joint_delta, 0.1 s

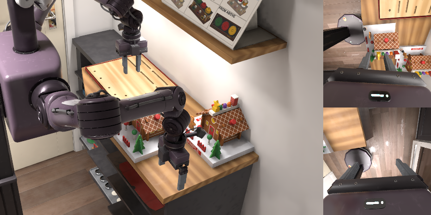R joints -2 121 -4 122 -68 22 126, 363 -399 192, 0 0 -100, 0 -100 0, 110. L joints 133 27 -114 105 -72 38 72, 449 74 288, -2 -9 -100, 100 -9 -1, 40. Torso joints 772. Base. Camera -181 -1216 1169, 42 69 -59, 88 -48 6

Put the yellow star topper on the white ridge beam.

L506504498500494505491500 B500500500
